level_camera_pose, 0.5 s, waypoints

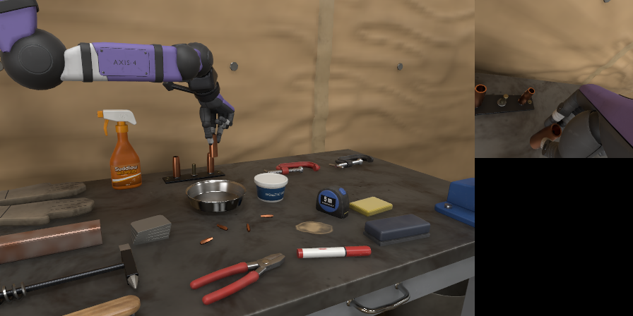R -66 193 873, 0 100 -1, 36 1 93, 12, tips 15 33 122, 24 61 123, 6 60 123, -8 28 64, -17 31 56. Base. Camera 1240, 0 27 96, 100 0 0
R483548468500600499536501593012t500500500i500500500m500500500r500500500l500500500 B500500500

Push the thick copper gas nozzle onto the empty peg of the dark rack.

R469554491500600499524501597000t501512496i499494499m500494497r500500499l501500502
